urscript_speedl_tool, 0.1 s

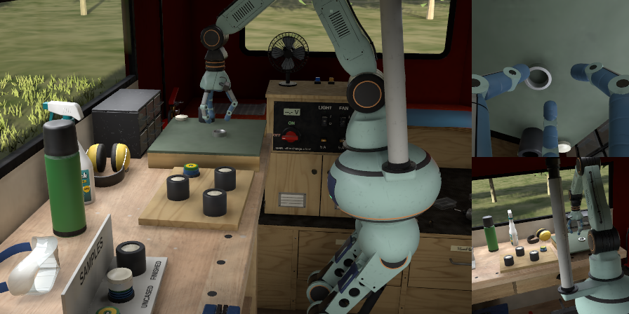R -63 477 1757, 0 100 0, -99 0 11, 54, tips 0 -35 146, 30 17 147, -30 17 147. Base. Camera 609, 0 33 94, 100 0 0

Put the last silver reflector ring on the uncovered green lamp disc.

speedl(in_tool([-0.057, -0.001, 0.087, 0.00, 0.00, 0.00]), a=5)
rq_move(159)
set_thumb([0.000, 0.000, 0.000])
set_index([0.000, 0.000, 0.000])
set_middle([0.000, 0.000, 0.000])
set_base([0.000, 0.000, 0.00])
